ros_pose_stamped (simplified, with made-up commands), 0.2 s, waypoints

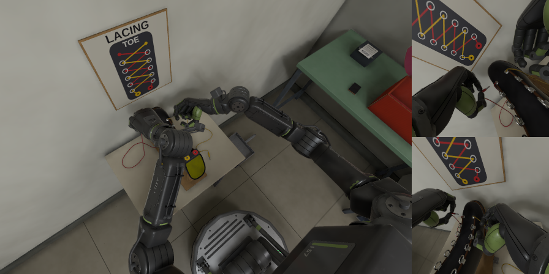R 598 -34 171, -8 82 -57, 99 0 -14, 5, tips 17 32 106, 18 62 108, 6 44 74, -10 40 66, -21 39 60. L 637 74 191, 30 26 -92, -95 15 -27, 0, tips 18 -36 107, 19 -52 107, 6 -44 67, -10 -41 60, -21 -40 54. Base. Camera 314 154 800, 27 -34 -90, -62 -78 11
right_pose: {position: {x: 0.5978, y: -0.0337, z: 0.1714}, orientation: {x: -0.651, y: -0.602, z: -0.278, w: 0.368}}
right_gripper: {position: 0.0055}
right_thumb: {thumb_x: 0.0175, thumb_y: 0.0321, thumb_z: 0.1059}
right_index: {index_x: 0.0181, index_y: 0.0616, index_z: 0.1076}
right_middle: {middle_x: 0.0061, middle_y: 0.0435, middle_z: 0.0742}
right_ring: {ring_x: -0.0096, ring_y: 0.0399, ring_z: 0.0665}
right_little: {little_x: -0.0210, little_y: 0.0388, little_z: 0.0598}
left_pose: {position: {x: 0.6367, y: 0.0740, z: 0.1910}, orientation: {x: -0.650, y: 0.732, z: -0.005, w: 0.204}}
left_gripper: {position: 0.0000}
left_thumb: {thumb_x: 0.0177, thumb_y: -0.0357, thumb_z: 0.1066}
left_index: {index_x: 0.0194, index_y: -0.0520, index_z: 0.1073}
left_middle: {middle_x: 0.0063, middle_y: -0.0443, middle_z: 0.0672}
left_ring: {ring_x: -0.0100, ring_y: -0.0410, ring_z: 0.0599}
left_little: {little_x: -0.0212, little_y: -0.0401, little_z: 0.0544}
base: {forward: 0.0000, left: 0.0000, turn_left: 0.000}

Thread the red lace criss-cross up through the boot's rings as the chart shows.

right_pose: {position: {x: 0.5982, y: -0.0331, z: 0.1715}, orientation: {x: -0.652, y: -0.604, z: -0.279, w: 0.364}}
right_gripper: {position: 0.0051}
right_thumb: {thumb_x: 0.0176, thumb_y: 0.0317, thumb_z: 0.1064}
right_index: {index_x: 0.0179, index_y: 0.0613, index_z: 0.1076}
right_middle: {middle_x: 0.0060, middle_y: 0.0436, middle_z: 0.0746}
right_ring: {ring_x: -0.0096, ring_y: 0.0404, ring_z: 0.0664}
right_little: {little_x: -0.0206, little_y: 0.0387, little_z: 0.0594}
left_pose: {position: {x: 0.6244, y: 0.0377, z: 0.1891}, orientation: {x: -0.645, y: 0.735, z: -0.003, w: 0.211}}
left_gripper: {position: 0.0002}
left_thumb: {thumb_x: 0.0177, thumb_y: -0.0377, thumb_z: 0.1058}
left_index: {index_x: 0.0200, index_y: -0.0492, index_z: 0.1054}
left_middle: {middle_x: 0.0063, middle_y: -0.0444, middle_z: 0.0669}
left_ring: {ring_x: -0.0102, ring_y: -0.0411, ring_z: 0.0595}
left_little: {little_x: -0.0207, little_y: -0.0401, little_z: 0.0539}
base: {forward: 0.0000, left: 0.0004, turn_left: 0.000}
